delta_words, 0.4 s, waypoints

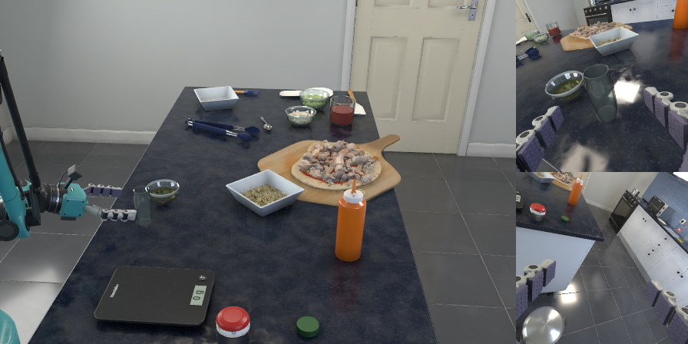R -52 502 269, 58 37 72, 81 -29 -50, 116. L -322 692 1159, 83 34 45, 48 0 -88, 108. Camera 763, 0 46 89, 100 0 0

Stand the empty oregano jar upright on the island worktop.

R right 0 tipaway 0 L left 28 up 59 near 16 tipaway 0 open 7
